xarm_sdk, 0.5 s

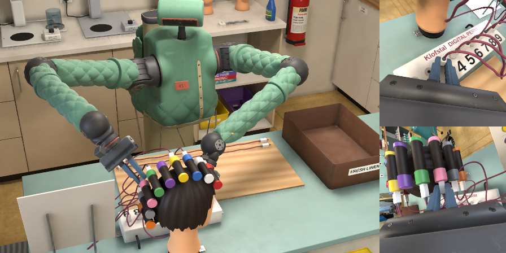R 947 -527 271, 62 44 -64, -8 -78 -62, 12. L 893 -331 77, 47 -60 -65, -78 -62 1, 12. Base. Camera 2145 -910 1210, -78 35 -52, 41 91 0
right.set_servo_cartesian([947.3, -527.2, 270.7, -136.3, -26.9, -29.4])
right.set_gripper_position(90)
left.set_servo_cartesian([893.4, -331.3, 76.6, 179.4, -49.7, -50.9])
left.set_gripper_position(90)
base.move(0.0, 0.0, 0.0)

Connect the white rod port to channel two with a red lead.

right.set_servo_cartesian([940.6, -531.0, 276.0, -136.3, -26.8, -29.4])
right.set_gripper_position(175)
left.set_servo_cartesian([889.1, -324.6, 83.7, 180.1, -50.0, -51.4])
left.set_gripper_position(175)
base.move(-0.2, 0.1, 0.0)
